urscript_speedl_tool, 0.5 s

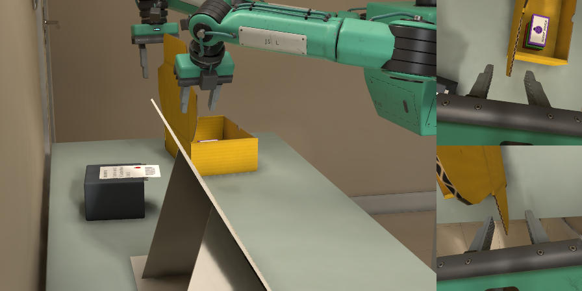R -151 305 1796, 5 99 -10, -95 2 -31, 49. L -42 319 1479, -14 87 48, 95 -1 31, 50. Base. Camera 495, 0 26 96, 100 0 0

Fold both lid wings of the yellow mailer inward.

speedl(in_tool([0.000, 0.000, 0.000, 0.00, 0.00, 0.00]), a=5) # right
rq_move(223) # right
speedl(in_tool([0.000, 0.001, 0.000, 0.00, 0.00, 0.00]), a=5) # left
rq_move(223) # left
set_base([0.000, 0.000, 0.000])
